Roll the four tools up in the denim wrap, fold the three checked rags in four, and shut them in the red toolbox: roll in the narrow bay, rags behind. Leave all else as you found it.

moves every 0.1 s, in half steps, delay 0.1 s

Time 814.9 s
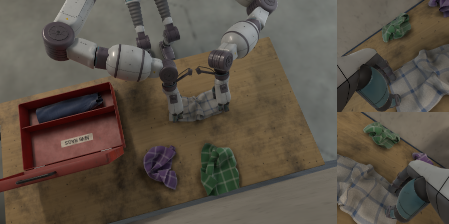C573 R504799348500600502513502401033t522531653i530585655m506584655e390710390 L555800357499600503468497595036t521470653i530414654m506414654e612770473

R499506504t500504500i500495500m500495500 L499508504
R501506506t500504500i500495500m500495500 L499508504
R499508504t500504500i500494500m500495500 L499508504
R499508504t500504500i500495500m500495500 L499508504m500501500
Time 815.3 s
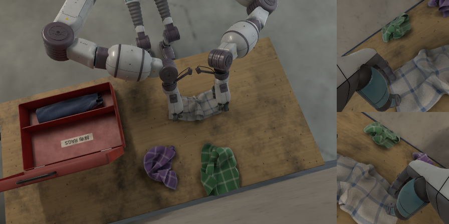C573 R504799348500600502513502401021t522537653i530579655m506578654e390710390 L555800358499600503468497595037t521470653i529413654m506414654e613770473

R498506506t500505500i500494500m500495500 L498508506
R500508507t499505500i500494500m500495500
Rt499505500i500493500m500495500 L499508504i501501501
R499508504t499505499i500493499m500495500 L499508504
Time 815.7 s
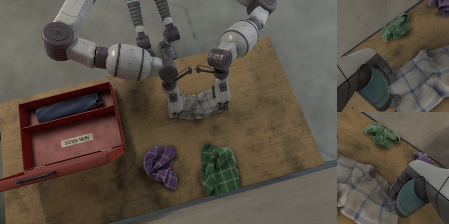C573 R504799349500600502513502401011t522541654i530573655m506572654e389710390 L555800359499600503468497595036t521470653i529413654m506414654e613770474

R498508506t500506500i500492499m500495500 L498508506
R498508506i500493499m500495500
R499506504t500504500i500494500m500495500 L499508504
R499508504t500506500i500494499m500495500
